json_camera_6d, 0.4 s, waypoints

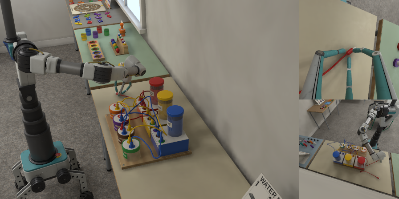R -205 -46 2317, -33 63 71, 14 -71 69, 28, tips 0 -21 200, 18 10 200, -18 10 200. Base. Camera 1224, -3 -84 -54
{"arm": {"position": [-0.205, -0.046, 2.317], "rotation": [-0.933, -0.328, -0.145, 0.141, -0.707, 0.693], "gripper": 0.028, "thumb": [0.000, -0.021, 0.200], "index": [0.018, 0.010, 0.200], "middle": [-0.018, 0.010, 0.200]}, "base": [0.000, 0.000, 0.000]}

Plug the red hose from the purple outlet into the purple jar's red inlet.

{"arm": {"position": [-0.209, -0.041, 2.323], "rotation": [-0.933, -0.329, -0.145, 0.141, -0.707, 0.693], "gripper": 0.028, "thumb": [0.000, -0.021, 0.199], "index": [0.018, 0.010, 0.199], "middle": [-0.018, 0.010, 0.199]}, "base": [0.000, 0.000, 0.000]}
